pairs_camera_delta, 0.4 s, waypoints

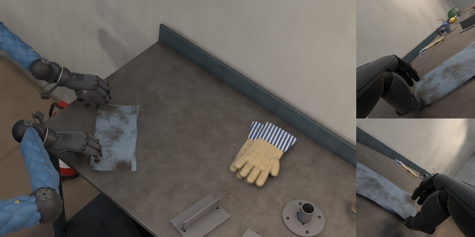R -276 110 1858, 41 56 72, 91 -23 -35, 38, tips 17 19 123, 26 74 124, 6 73 124, -15 74 121. L -266 -53 1998, 41 63 65, -91 27 31, 38, tips 17 -19 123, 26 -74 124, 6 -73 125, -15 -73 121. Camera 2427, 8 -65 -76

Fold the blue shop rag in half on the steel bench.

R: position x=-10 y=-46 z=-53 rotation rx=+0.1 ry=-5.2 rz=+3.7 grip=-1 thumb thumb_x=-1 thumb_y=+1 thumb_z=+0 index index_x=+0 index_y=-1 index_z=+1 middle middle_x=+0 middle_y=+0 middle_z=+0 ring ring_x=+0 ring_y=+0 ring_z=+0 | L: position x=-10 y=-46 z=-53 rotation rx=+0.3 ry=-4.5 rz=+4.4 grip=-1 thumb thumb_x=+0 thumb_y=+0 thumb_z=+0 index index_x=+0 index_y=+0 index_z=+0 middle middle_x=+0 middle_y=+0 middle_z=+0 ring ring_x=+0 ring_y=+0 ring_z=+0
